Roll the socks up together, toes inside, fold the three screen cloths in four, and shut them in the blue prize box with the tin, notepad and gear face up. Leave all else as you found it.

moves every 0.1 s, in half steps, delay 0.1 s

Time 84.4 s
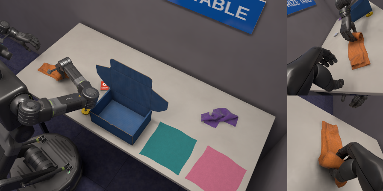C554 R379871554505600494442508581013t516533624i521560625m504561625r487557622l472558609e438818475 L327851593534594494407535515050t515486625i521421625m504420625r488420622l473418609e239778558

R493488507477490483500t500501500i500499500
R490488507482488484500m500500501
R490490507482488484500l501499500
R490494507483488483500
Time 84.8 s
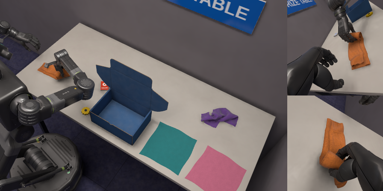C554 R377869555517596480438527573014t516532624i521560625m504561626r487556622l472558609e431812485 L327851593534594494407534515050t515486625i521421625m504420625r488420622l473418609e239778558

R490494510483488483500r500499500
R490494510482488484500
R490494507482488484500
R492498506484488484500
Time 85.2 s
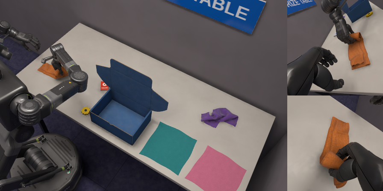C554 R376868557530590470436543564014t516532624i521560625m504561626r487556622l473557609e422808493 L327851593534594494407534515050t515486625i521421625m504420625r488420622l473418609e239778558

R492500506487490484500
R492500506489492486500
R492500503489492486500
R492502503489492486500
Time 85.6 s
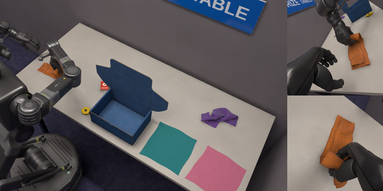C554 R374868558542584464437555555014t516532624i521560625m504561626r487556622l473557609e413806499 L327851593534594494407534515050t515486625i521421625m504420625r488420622l473418609e239778558

R493504504489492486500
R493502504492494489500e452506517
R496500501494496494500
hold
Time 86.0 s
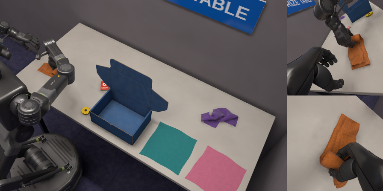C554 R373869559549578461439563548014t516532624i521560625m504561626r487556622l473557609e405806502 L327851593534594494407535515050t515486625i521421625m504420625r488420622l473418609e239778558

R503498497
hold
hold
R499498499504498504500t499501500i500499500r500501500l499502500
